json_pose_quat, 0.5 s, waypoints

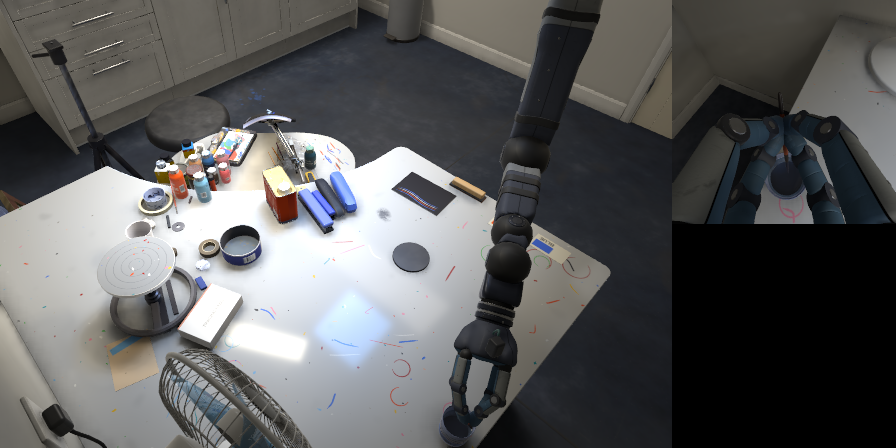R 580 223 209, 79 30 -53, -11 -79 -61, 0, tips 0 -8 145, 7 -1 146, 1 8 146, -8 0 146. Base. Camera 922 234 953, -51 -44 -74, -66 76 1
{"arm": {"position": [0.580, 0.223, 0.209], "rotation": [0.266, -0.854, 0.190, -0.404], "gripper": 0.000, "thumb": [0.000, -0.008, 0.145], "index": [0.007, -0.001, 0.146], "middle": [0.001, 0.008, 0.146], "ring": [-0.008, 0.000, 0.146]}, "base": [0.000, 0.000, 0.000]}

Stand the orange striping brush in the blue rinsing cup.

{"arm": {"position": [0.572, 0.217, 0.161], "rotation": [0.279, -0.849, 0.215, -0.395], "thumb": [0.000, 0.000, 0.141], "index": [-0.007, 0.000, 0.137], "middle": [0.000, -0.008, 0.137], "ring": [0.008, 0.000, 0.137]}}
